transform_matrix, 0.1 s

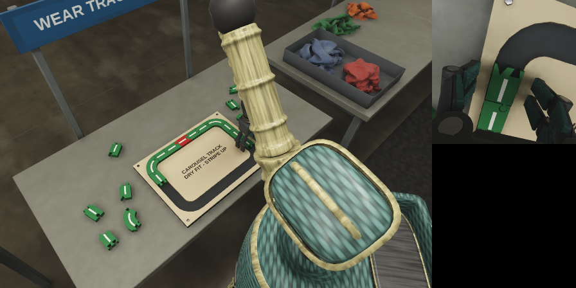R 203 -614 38, 0 0 -100, 63 77 0, 80. Base. Camera 221 263 1090, 9 -62 -78, -99 -14 0
matrix: -0.774 0.633 -0.004 0.203 0.633 0.774 0.003 -0.614 0.005 0.000 -1.000 0.038; gripper: 0.080
base: 0.000 0.000 0.000

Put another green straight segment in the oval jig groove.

matrix: -0.774 0.634 -0.004 0.203 0.634 0.774 0.002 -0.614 0.005 -0.001 -1.000 0.044
